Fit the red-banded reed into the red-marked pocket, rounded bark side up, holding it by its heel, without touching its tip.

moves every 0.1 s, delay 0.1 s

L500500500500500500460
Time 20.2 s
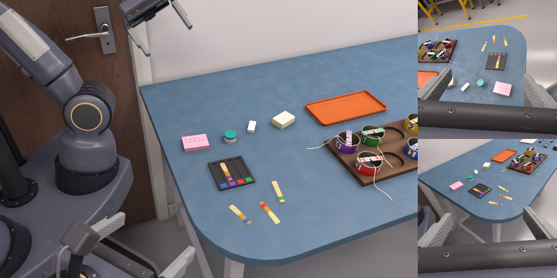C541 R485609320544541580588498452110e393550298 L480594443558558442418537456110e383558430

L504502494499502502460
L511507484497505504460
L519512474496508507460
L524515467496509509460
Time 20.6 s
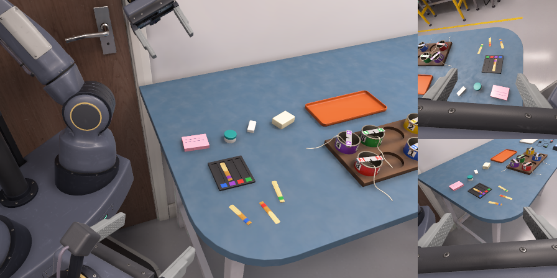C541 R485609320544541580588498452110e394550298 L485597437550559437414531460077e389555434

L527518463496509510460
R499499500 L528520462496508510461
L527519463496507510500
L527520463497506511500
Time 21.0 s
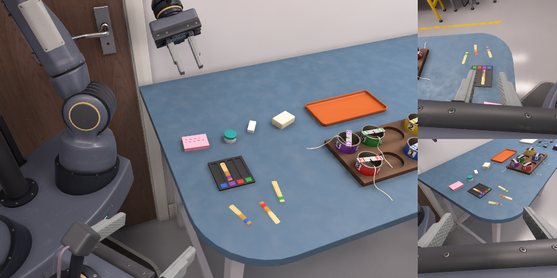C541 R485609320544541580588498452110e393550298 L497606421532562428406514470024e406549441

L527521465499504510500
L528523465501502510500
L527525466503500510500
L527526468506498509500
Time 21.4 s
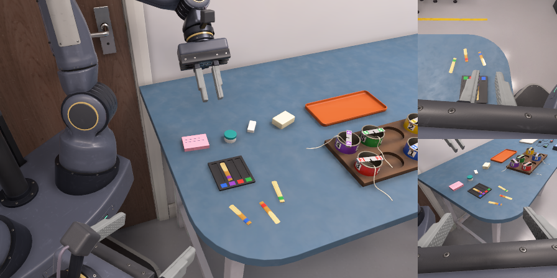C541 R485609320544541580588498452110e393550298 L509616405519566428403499474024e426546444

L527528469509497508500
L527529470511495508500
L526531472514494507500
L526534473517493507500
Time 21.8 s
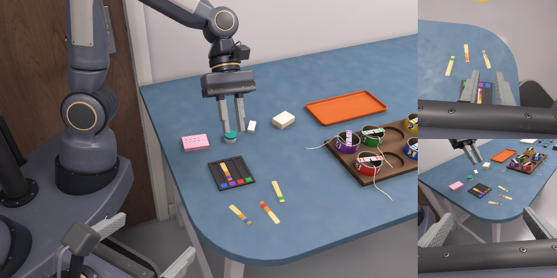C541 R485609320544541580588498452110e393550298 L520629392513579440406491468024e445547445

L525536476520493506500
L524537478522493506500
L522538480523493506500
L519541483524494507500
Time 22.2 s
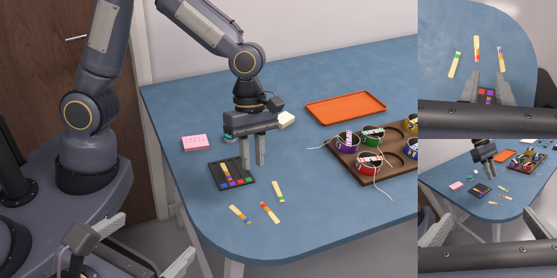C541 R485609320544541580588498452110e393550298 L531645382507595468410493457024e467552437

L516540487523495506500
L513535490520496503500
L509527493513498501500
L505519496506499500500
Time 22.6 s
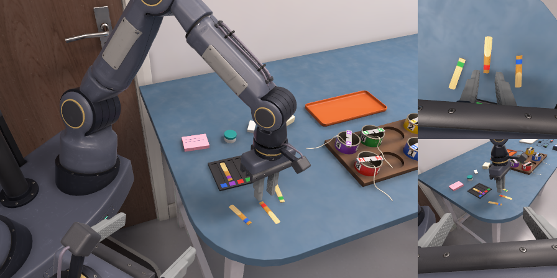C541 R485609320544541580588498452110e393550298 L536661377501600496413499451024e483560420

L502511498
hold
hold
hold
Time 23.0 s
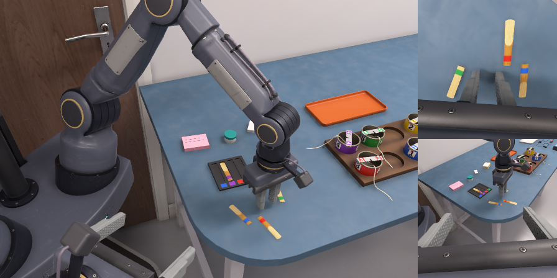C541 R485609320544541580588498452110e393550298 L537664377502600497413500451024e485561418

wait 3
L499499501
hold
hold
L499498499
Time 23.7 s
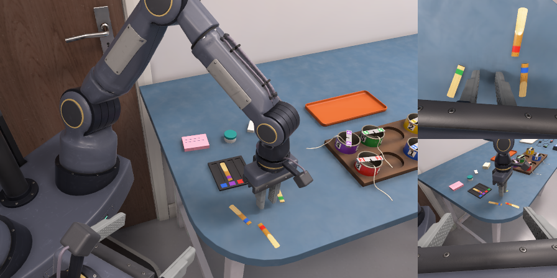C541 R485609320544541580588498452110e393550298 L537664377502600497413500451024e484561418

L497496491
L495495482
L493499473500499500500
L493503468
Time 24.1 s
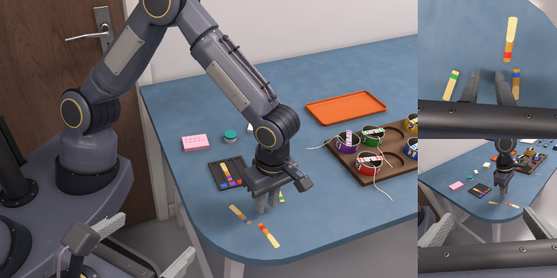C541 R485609320544541580588498452110e393550298 L535663370502600497413500450024e485561414

L494506473500499500500
L495506483
L497503492
L499500498
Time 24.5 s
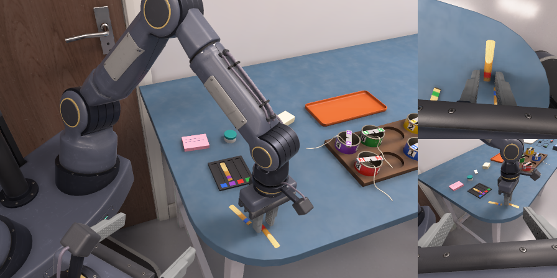C541 R485609320544541580588498452110e393550298 L534665361502600497414500449024e486563409

hold
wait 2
L500501500
L501502500
L501502501
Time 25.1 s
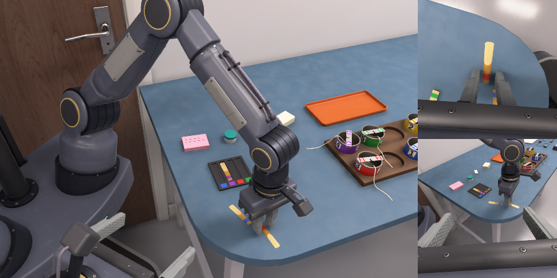C541 R485609320544541580588498452110e393550298 L534666361502600497414500449024e486563408

L500502501
L499502501
L499502500
L499501500
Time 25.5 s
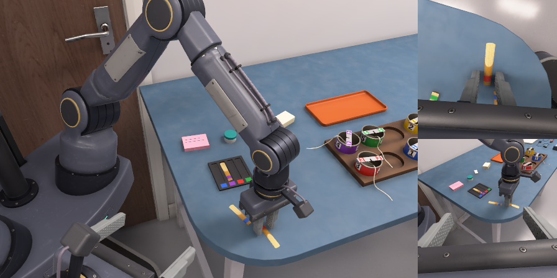C541 R485609320544541580588498452110e393550298 L534667361502600497414500449024e487564408

L499501500
L499499500
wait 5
L500499501499500500485
hold
L499500501500500500500
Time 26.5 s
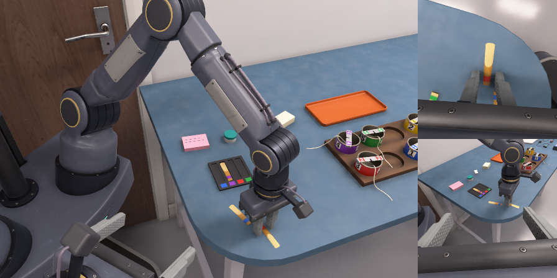C541 R485609320544541580588498452110e393550298 L534667361502600497414500449024e487564409

L499500500
hold
hold
hold
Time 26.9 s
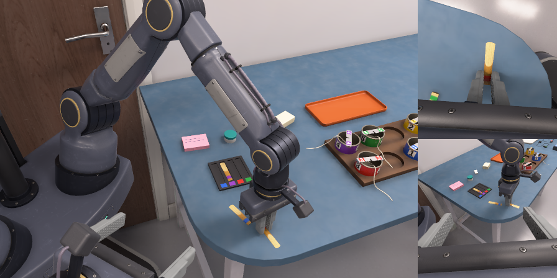C541 R485609320544541580588498452110e393550298 L534667361502600497414500449011e487564408

L499499500500500500497
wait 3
L499496503500503500500
L498492504500506500500
L498490505500513500500
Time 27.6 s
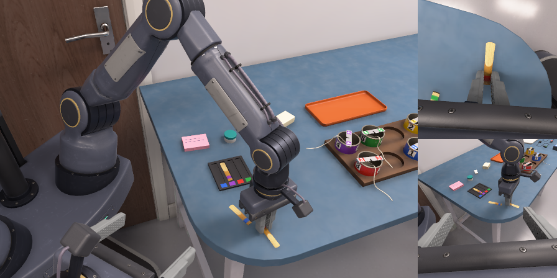C541 R485609320544541580588498452110e393550298 L534665362501600497412500453011e486563409

L498491506500520500500
L497492508500526500500
L496492509500529500500
L496492510500530500500
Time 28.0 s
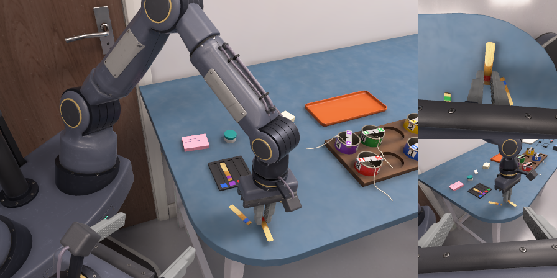C541 R485609320544541580588498452110e393550298 L533662365500600497401500487011e486562414

L496492511500531500500
L495493513500530500500
L495493514500530500500
L494494514500530500500e499500517
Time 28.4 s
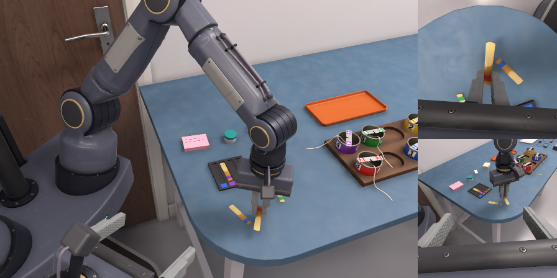C541 R485609320544541580588498452110e393550298 L531659370499600497405500531011e484561420

L495495514500530500500
L495496515500530500500
L494496515500531501500
L494496517500531500500
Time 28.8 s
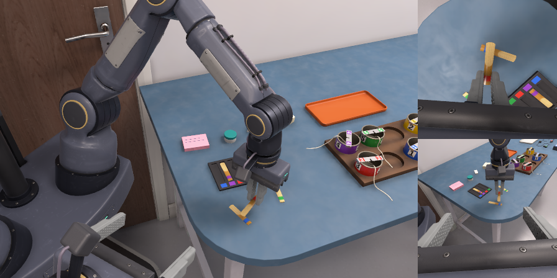C541 R485609320544541580588498452110e393550298 L529657376498600497428500569011e483560427

L494497517500530500500
L494498516500530500500
L494499516500531500500
L495499516500530500500
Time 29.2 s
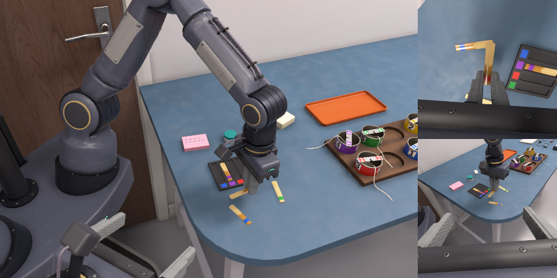C541 R485609320544541580588498452110e393550298 L527657383497600498466500594011e481559432

L495500516500530500500
L494501516500530500500
L495501515500530500500
L495501514501530500500
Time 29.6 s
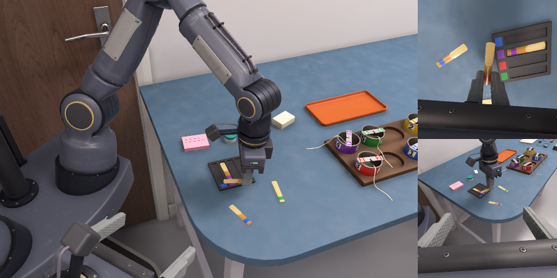C541 R485609320544541580588498452110e393550298 L525657390497600500510501600011e478559437

L495502514501530500500e498501511
L495503514500530500500
L496503514500530500500
L496504512500530500500
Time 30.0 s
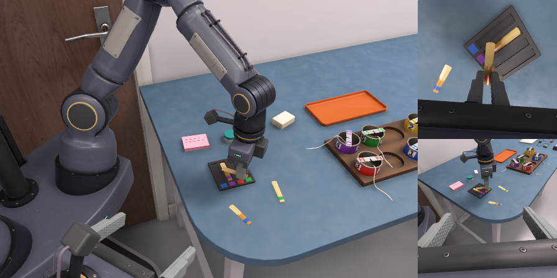C541 R485609320544541580588498452110e393550298 L523659395497600502551500586011e477559441

L496505511500530500500
L496505510500531500500
L496505508500530500500
L497505507500526500500
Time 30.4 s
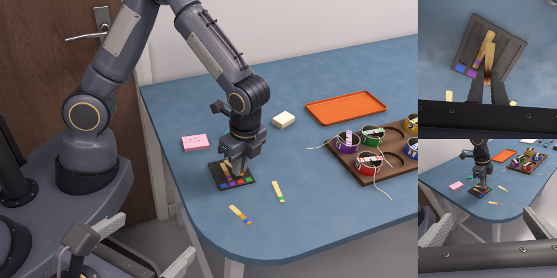C541 R485609320544541580588498452110e393550298 L522661400498600503584500555011e476559444

L498505505500522500500
L499504504500515500500
L498503503500509500500
L498502502500505500500
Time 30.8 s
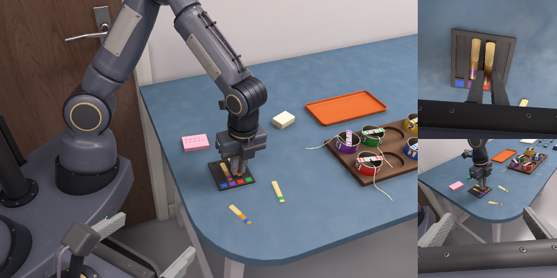C541 R485609320544541580588498452110e393550298 L522663401499600503594500533011e476560445

hold
hold
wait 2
L499501499
L499502499
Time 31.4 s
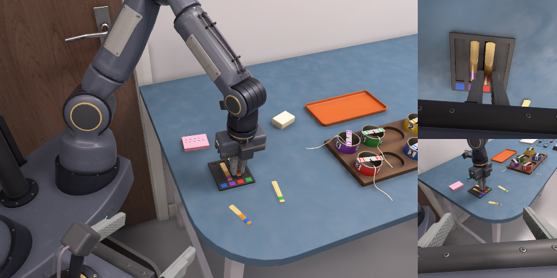C541 R485609320544541580588498452110e393550298 L522664401499600503595500531011e477560445

L499503499
L499502500499500499500
L499502500
hold
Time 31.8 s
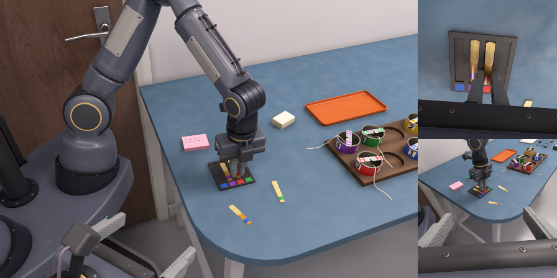C541 R485609320544541580588498452110e393550298 L521665401499600502595500531011e477560445

L499502500
hold
L499499500
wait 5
L500499501500500500506
hold
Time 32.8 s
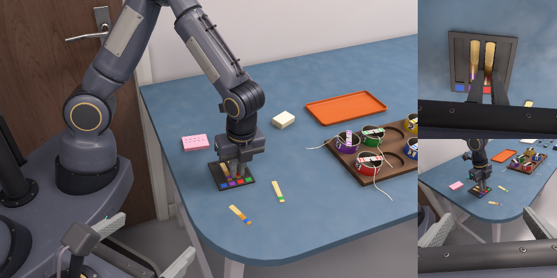C541 R485609320544541580588498452110e393550298 L521665401499600502595500531011e477560445

L499500500
hold
L499499500
L499494500
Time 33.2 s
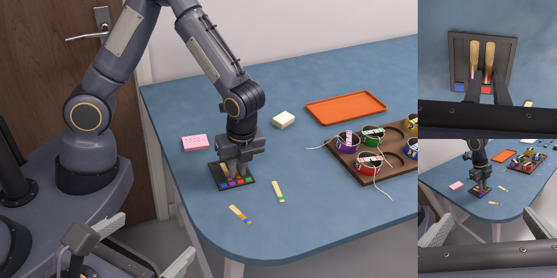C541 R485609320544541580588498452110e393550298 L521665401499600502595500531017e477560445

L499486500500500500521
L499474500
L499463500
L499455500
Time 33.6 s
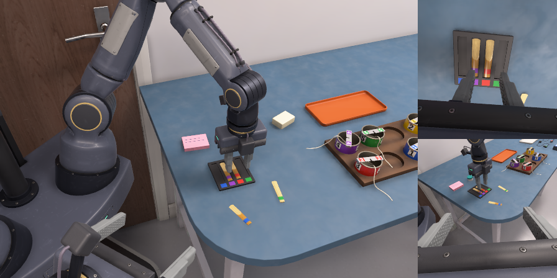C541 R485609320544541580588498452110e393550298 L521655401499600502595500531038e472557445

L499451499
L499459499
L499469500
L499483500
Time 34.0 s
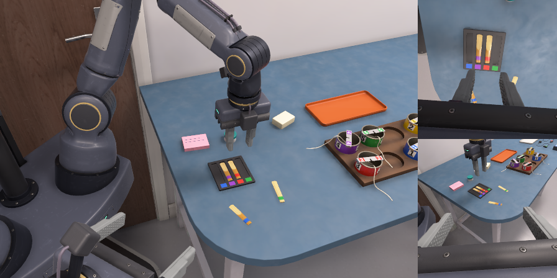C541 R485609320544541580588498452110e393550298 L521638401499600502595500531038e463553445

hold
hold
hold
hold
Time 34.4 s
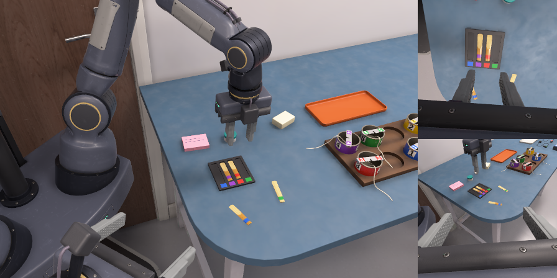C541 R485609320544541580588498452110e393550298 L521636401499600502595500531038e463552445

hold
hold
hold
hold
